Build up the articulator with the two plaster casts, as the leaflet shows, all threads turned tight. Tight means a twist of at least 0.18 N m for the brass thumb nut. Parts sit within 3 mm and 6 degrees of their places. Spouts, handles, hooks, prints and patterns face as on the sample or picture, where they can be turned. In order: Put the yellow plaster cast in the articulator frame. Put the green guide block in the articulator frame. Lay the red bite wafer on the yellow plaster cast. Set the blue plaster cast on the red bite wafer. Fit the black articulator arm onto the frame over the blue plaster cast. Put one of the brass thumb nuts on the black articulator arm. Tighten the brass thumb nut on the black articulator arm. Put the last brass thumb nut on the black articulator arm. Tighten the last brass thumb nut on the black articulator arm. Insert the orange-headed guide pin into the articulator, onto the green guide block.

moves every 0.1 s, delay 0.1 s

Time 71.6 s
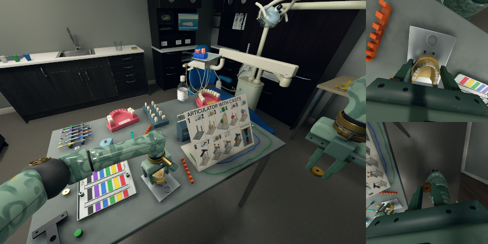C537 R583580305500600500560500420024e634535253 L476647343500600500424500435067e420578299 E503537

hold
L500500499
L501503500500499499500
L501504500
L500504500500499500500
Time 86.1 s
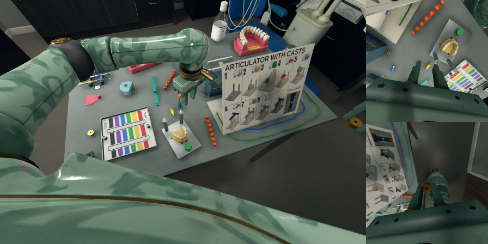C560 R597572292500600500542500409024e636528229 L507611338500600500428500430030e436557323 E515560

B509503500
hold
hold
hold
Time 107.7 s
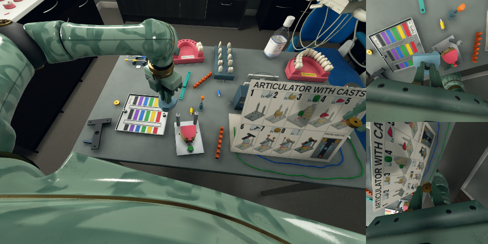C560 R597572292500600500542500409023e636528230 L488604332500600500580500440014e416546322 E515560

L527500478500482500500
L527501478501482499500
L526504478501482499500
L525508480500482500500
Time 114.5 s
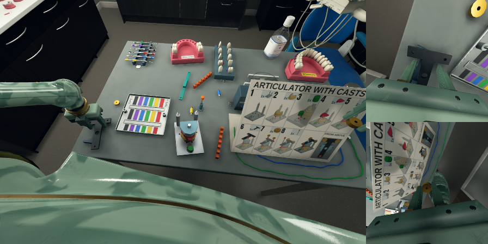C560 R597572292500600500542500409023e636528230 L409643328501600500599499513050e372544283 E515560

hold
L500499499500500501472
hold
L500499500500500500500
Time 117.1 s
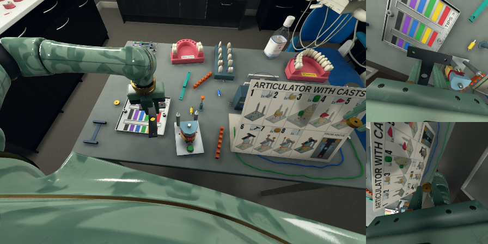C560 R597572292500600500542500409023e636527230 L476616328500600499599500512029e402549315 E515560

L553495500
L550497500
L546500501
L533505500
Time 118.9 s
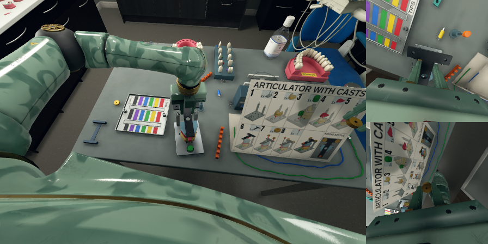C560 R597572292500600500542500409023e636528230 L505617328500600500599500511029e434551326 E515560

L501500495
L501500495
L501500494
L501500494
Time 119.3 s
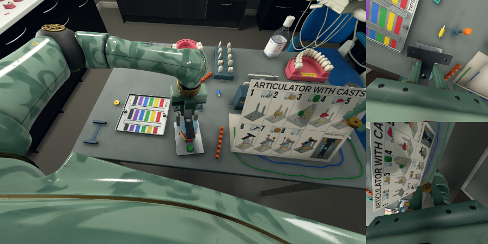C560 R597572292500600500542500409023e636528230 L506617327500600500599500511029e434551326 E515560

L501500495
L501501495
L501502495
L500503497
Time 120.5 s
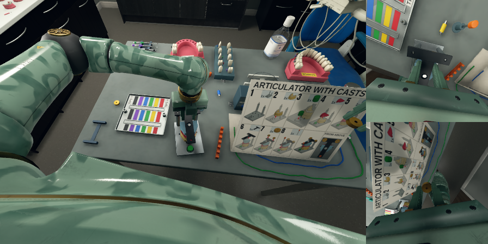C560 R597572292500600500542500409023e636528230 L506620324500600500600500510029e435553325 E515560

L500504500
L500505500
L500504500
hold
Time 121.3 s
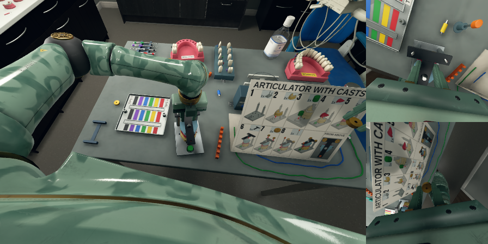C560 R597572292500600500542500409023e636528230 L506623324500600500600500510039e435554325 E515560

L500499499
hold
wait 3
R493498503 L499490500
R484497507500499500500 L497481501
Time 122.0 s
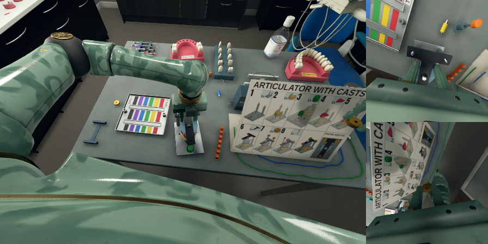C560 R597572292500600500542500409023e636527230 L506622324500600500600500510038e435554325 E515560

R471499514500496500500 L482479508500501500500
R460502519500493500500 L465483514500503500500
R452504522500491500500 L454491519499505500500
R449504524500490500500 L449498521499505500508
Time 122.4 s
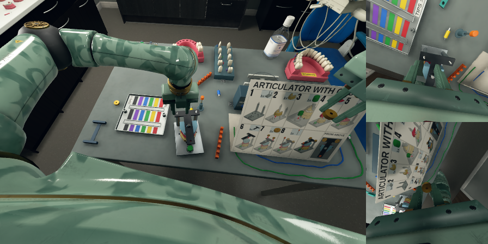C560 R583573298501600500548500413023e633526242 L497614328500600500600500507038e427549325 E515560

R450505524501490501500 L448503522500506500500
R451505524501489501500 L449504521500506500500
R451505524501489501500 L448505521500506500500
R449505525500490500500 L447506522500506500500
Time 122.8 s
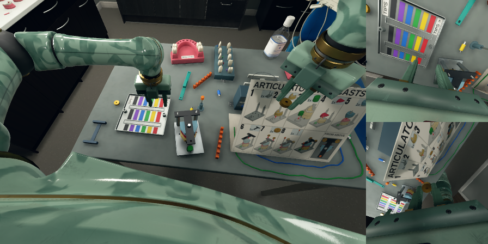C560 R562575309500600500562500421023e622526263 L475615338501600500600499498046e408548319 E515560

R449506524500490500500 L447507522500506501500
R450508524501490501500 L448507522500506501500
R452512524501490501500 L449508521500506500500
R454517523501490500500 L449508521500506500500
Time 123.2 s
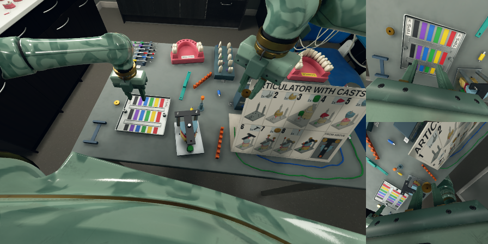C560 R540578319500600500572499431023e606526280 L453619348501600500599499489046e394548310 E515560

R457525522501489500500e458517524 L449511521500506500500
R461533520501489501500 L450514520500506500500
R468541516501490501500 L454520518500506501500
R475546512501490501500 L460523516501505501500
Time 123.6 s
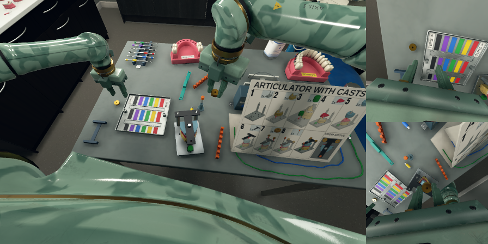C560 R522590328500600500582500443023e588532291 L431624357501600499598499481046e387548303 E515560

R484549509501490500500 L475523511501504500500
R490548505500491500500 L487520505501503500500
R496539502500493500500 L496512502
R500527501501495500500
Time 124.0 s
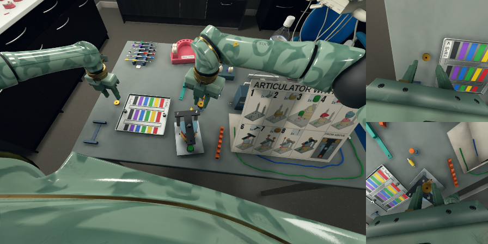C560 R515610331500600499589499455023e578543293 L421634361501600500597499475046e387552302 E515560

R501513500501497500500
hold
hold
hold
hold
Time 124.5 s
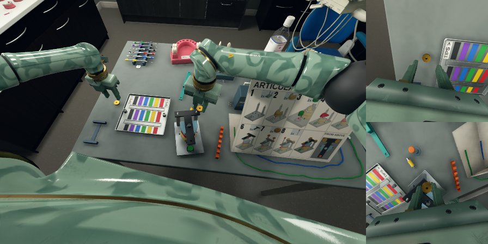C560 R515615331500600500591500458023e576547293 L421634361500600500597500475046e387552302 E515560

hold
L501499499
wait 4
R497500499
R495501500
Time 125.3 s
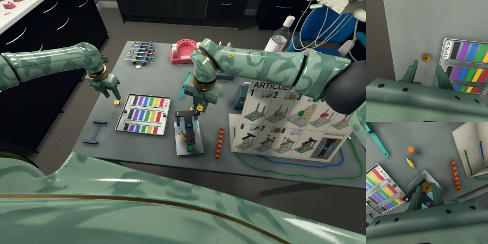C560 R515615331500600500591500458023e576547293 L421634361500600500597500475046e387552302 E515560

R494501500
R495501500
R497502499500500501500
R499503499
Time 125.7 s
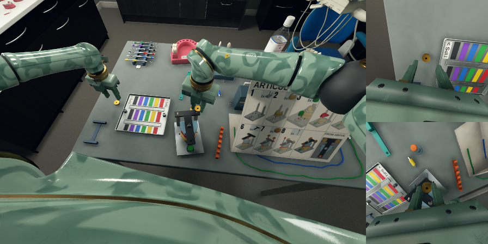C560 R513616331500600500591500458023e574547293 L421634361500600500597500475046e387552302 E515560

R500502500
R500502500
hold
R501502500
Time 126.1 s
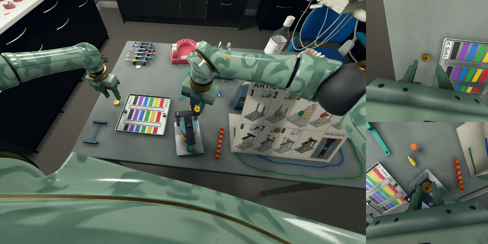C560 R513617331499600500591501458023e574548293 L421634361500600500597500475046e387552302 E515560

R501502500
R500503499
R500505499
R500504499
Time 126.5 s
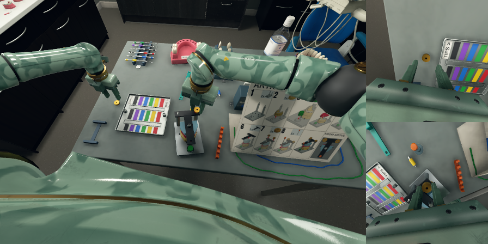C560 R513618331499600500591501458023e574549293 L421634361500600500597500475046e387552302 E515560

hold
hold
R500499500
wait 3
R500500499500522499506
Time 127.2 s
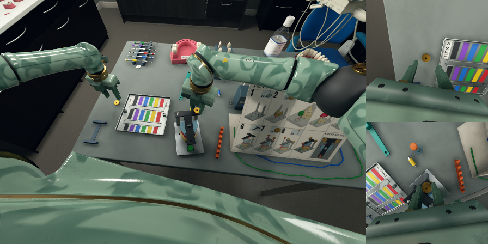C560 R513619331499600500591501458023e574549293 L421634361500600500597500475046e387552302 E515560

R500501499500545499500
R500502499500555499500
R501502499500555500500e500514497
R501502499500555500500
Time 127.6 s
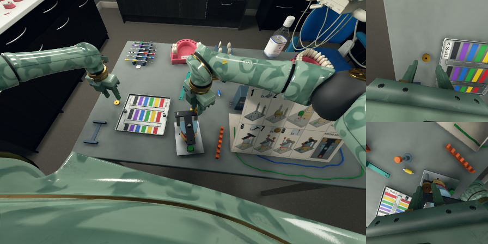C560 R513619332500600500549500413024e574552293 L421634361500600500597500475046e387552302 E515560

R501502499499555500500
R501502498500555500500e499516496
R501502498500555500500
R501502498499556500500e499509497
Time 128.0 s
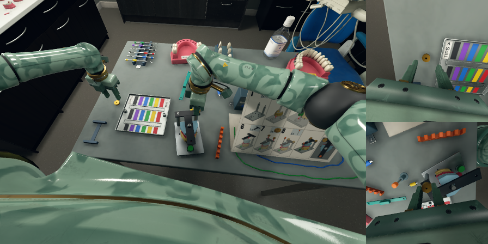C560 R513619332500600501470501405024e574557291 L421634361501600500597500475046e387552302 E515560

R500502498499555499500e499502499
R500502498499555499500e499501500
R500502497499555500500e500501500
R500502497500555500500e501501499
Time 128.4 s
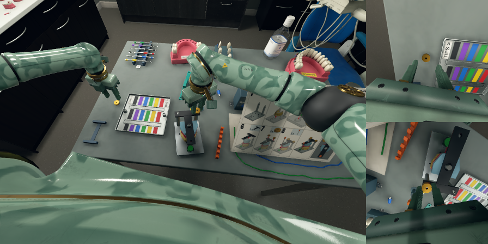C560 R513619332500600500410500456024e573559291 L421634361500600500597500475046e387552302 E515560

R500502497500555499500e500501499
R500502497499555500500e499502500
R499502497499556500500e499501500
R499502497499555500500e499501500
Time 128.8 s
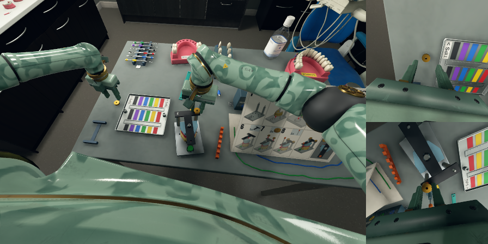C560 R513619332500600501406499535024e574559290 L421634361500600500597500475046e387552302 E515560

R499502497499555500500e499501500
R499502497499555500500e499502500
R499502497499554500500
R499502498499555500500e499503499
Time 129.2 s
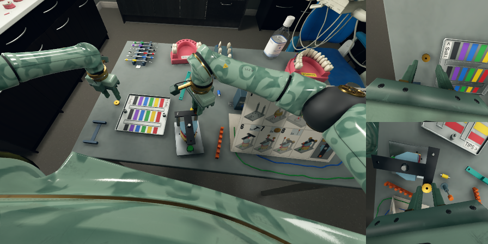C560 R513619332500600501461499592024e574559291 L421634361500600500597500475046e387552302 E515560

R498502498499555500500e499498501
R498502498500555500500
R498502498500551500500
R498502498499532500500
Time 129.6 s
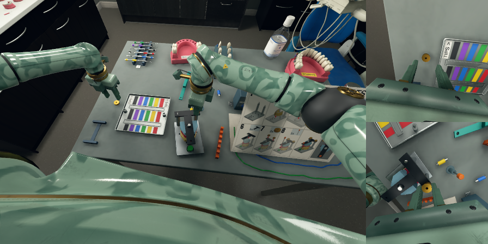C560 R513619332500600501540500592024e574560290 L421634361500600500597500475046e387552302 E515560

R498502499499508500510
R498502499500481500500
R499502499500459501500
R500499499499449501500
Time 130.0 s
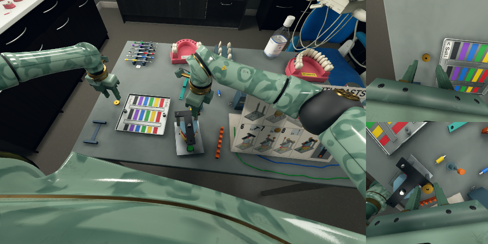C560 R513619331500600500538500592034e573561290 L421634361500600500597500475046e387552302 E515560

R501499499499447501500
R500499500500447501500
R500499500500446500500
R500499499500447500500
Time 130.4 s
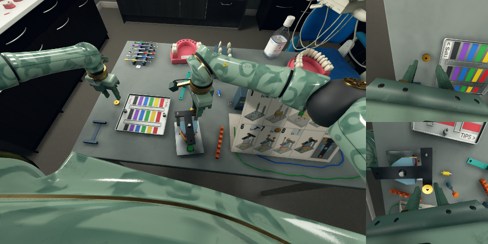C560 R513619331500600500462500592034e574556292 L421634361500600500597500475046e387552302 E515560

R500499499500447501500
R500499500500448501500
R500499500500448501500
R500499500500447501500
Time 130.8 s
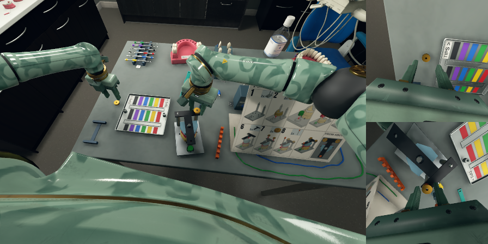C560 R513619331500600500408500538034e574550293 L421634361500600500597500475046e387552302 E515560

R500500499500447500500
R500499499500447500500
R500499499500448501500
R500499500500447501500
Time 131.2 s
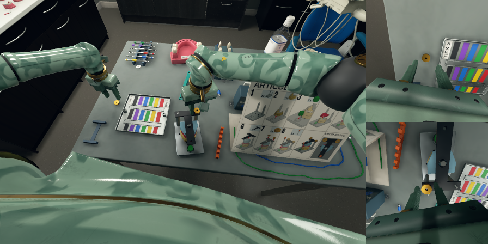C560 R513619331500600500408500462034e573546294 L421634361500600500597500475046e387552302 E515560

R500500500500447501500
R500499500500448501500
R500499499500448500500
R500499499500447500500
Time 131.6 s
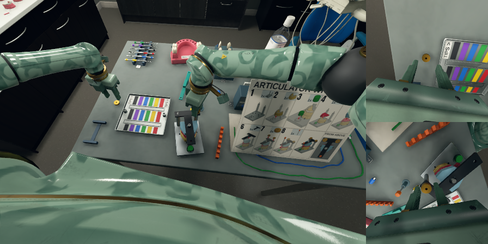C560 R513619331500600500462500408034e572542295 L421634361500600500597500475046e387552302 E515560

R500500499500447501500
R500499500500447501500
R500499500500447500500
R501500500500447500500
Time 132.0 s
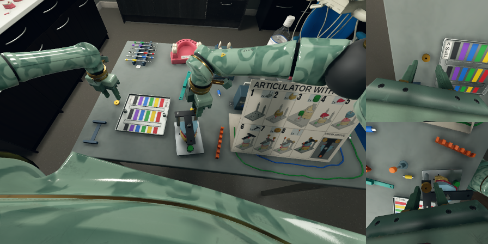C560 R513619331500600500538500408034e571539295 L421634361500600500597500475046e387552302 E515560

R500499500500451501500
R500499499500469501500
R500500499500489500500
hold
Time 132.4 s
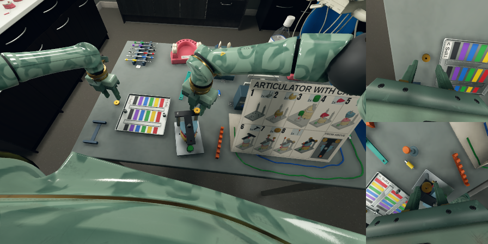C560 R513619331499600500582500443034e570536295 L421634361500600500597500475046e387552302 E515560

hold
R500499500500500500491
hold
hold
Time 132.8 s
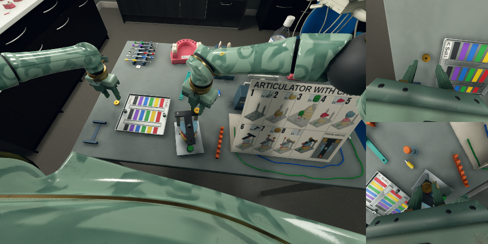C560 R513619331500600500582500443025e570536295 L421634361500600500597500475046e387552302 E515560

hold
R500500499500504500496
R500500499500522500500
R500500499500542500496e504509499
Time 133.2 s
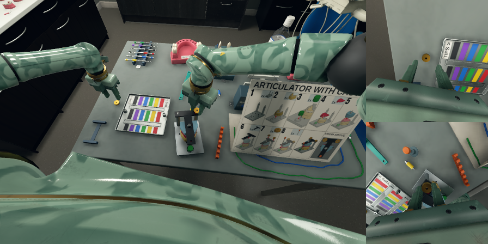C560 R513619331500600500579500438024e570536295 L421634361500600500597500475046e387552302 E515560

R500500499500551500500
R500500499500553500500
R500500499500553499500
R500500499500554499500
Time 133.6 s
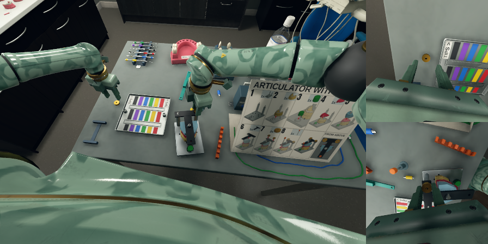C560 R513619332499600500516500401024e571540295 L421634361500600500597500475046e387552302 E515560

R500500498500553500500
R500500498500552500500
R500500498500553500500
R500500498499553500500 L500499499500501500500
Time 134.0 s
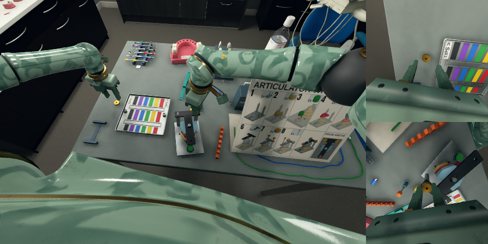C560 R513619332500600500441500419024e572542294 L421634361500600500597500475046e387552302 E515560

R500500498499552499500
R500500497499553499500
R500500497500553500500
R500500497500552500500
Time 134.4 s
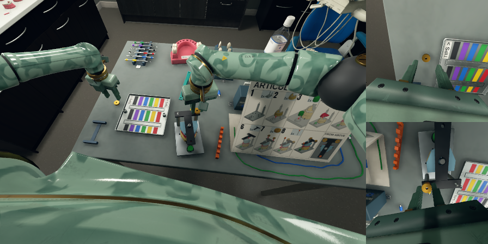C560 R513619332500600500401500484024e573545294 L421634361500600500597500475046e387552302 E515560

R499500497499553500500e501514497
R499501497499553500500
R499501497499553500500
R499501497499553500500
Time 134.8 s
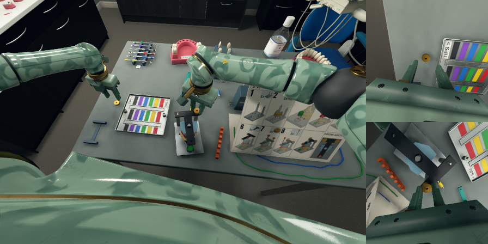C560 R513620332500600501419499558024e574551293 L421634361500600500597500475046e387552302 E515560

R499501498499553500500
R499501498499553500500
R498501498499552500500
R498501498500553500500
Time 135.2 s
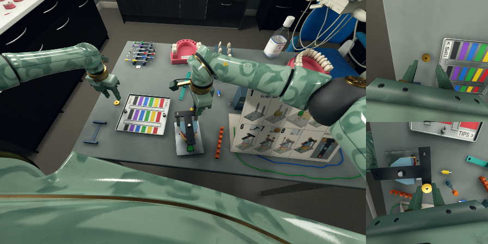C560 R513620332500600500484500599024e574555292 L421634361500600500597500475046e387552302 E515560

R498501498500552500500
R498501498500549500500
R498501499500531500500
R498501499499508500510
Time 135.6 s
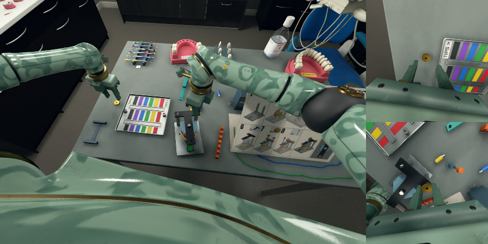C560 R513619332500600500554500584024e574560290 L421634361500600500597500475046e387552302 E515560

R498501499499480501500
R499500499500458501500
R501499500500448501500
R501499500500447500500
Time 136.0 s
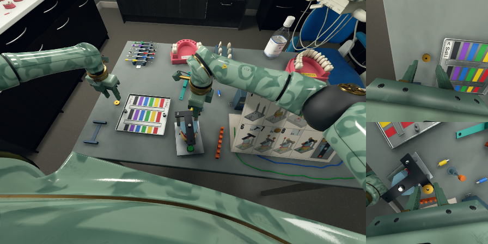C560 R513620331500600500520500598034e574559291 L421634361501600500597500475046e388552302 E515560

R500499499500447500500
R499499499500447501500
R500499500500447501500e501492502
R501499500500448501500
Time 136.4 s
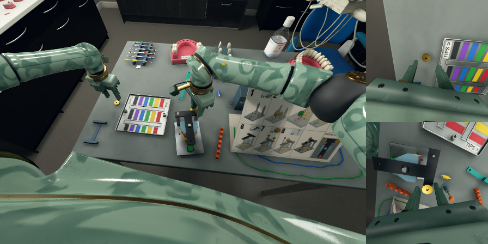C560 R513620331500600500445500583034e574553292 L421634361500600500597500475046e388552302 E515560

R500499500500447501500
R500500499500447500500
R500499500501447500500
R500499500500448501500
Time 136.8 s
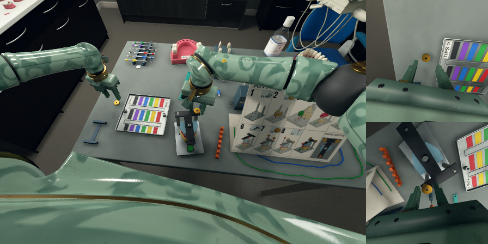C560 R513620331500600500402500519034e573549293 L421634361500600500597500475046e387552302 E515560

R500499500500448501500
R500499499500447500500
R500499499500447500500
R500500499500448501500
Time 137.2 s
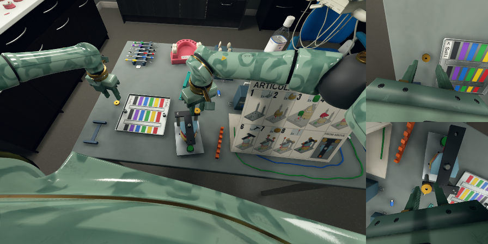C560 R513620331500600500417500445034e573544294 L421634361500600500597500475046e387552302 E515560

R500500500500447501500
R500499500500447501500
R500499500500448500500
R500499499500447500500
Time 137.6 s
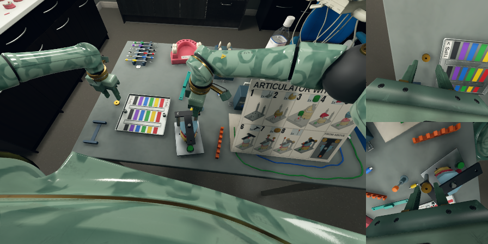C560 R513619331500600500480500402034e572541295 L421634361500600500597500475046e387552302 E515560

R500499499500447500500
R500499500500447501500
R500499500500447501500e500498500
R500499500500451500500
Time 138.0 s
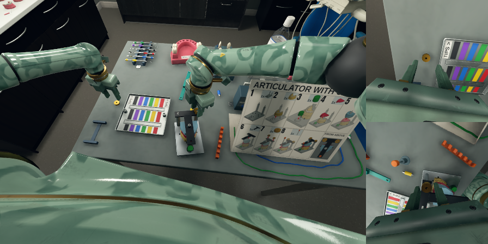C560 R513619331500600500555500417034e571538295 L421634361500600500597500475046e387552302 E515560

R501500499500469500500
hold
hold
hold
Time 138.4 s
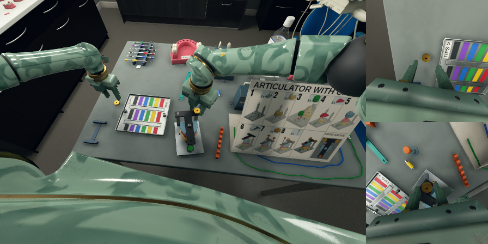C560 R513619331500600500582500443034e571537295 L421634361500600500597500475046e387552302 E515560

R500500500500500500491
hold
hold
R500499499
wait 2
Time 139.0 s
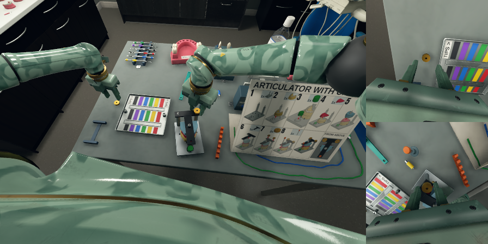C560 R513620331500600500582500443025e570537295 L421634361500600500597500475046e387552302 E515560

R500500500500512500496
R500500500500533500500
R500500500500547500496
R500500499500552499500
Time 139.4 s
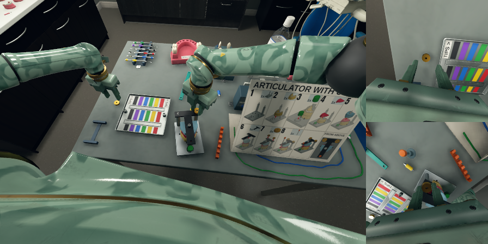C560 R513619331500600500568500426024e571538295 L421634361500600500597500475046e387552302 E515560

R500500499500553499500
R500500499500553500500
R501500499500553500500
R501500498500553500500
